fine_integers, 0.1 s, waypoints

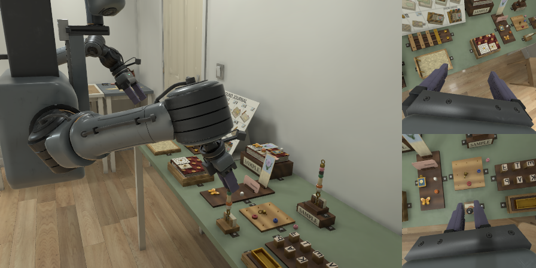R 478 -225 137, 47 2 -88, 5 -100 1, 24. L 369 386 279, 48 -33 -81, -50 -86 5, 94. Base. Camera 35 -955 572, 40 86 -31, 91 -42 2
47817,-22495,13717,-30415,-813,-7517,2404,36910,38559,27878,27177,-7054,8541,9400,0,0,0

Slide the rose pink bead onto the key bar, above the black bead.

48014,-22526,14417,-30327,-778,-7527,2404,36914,38563,27883,27177,-7055,8541,9400,-55,24,-1
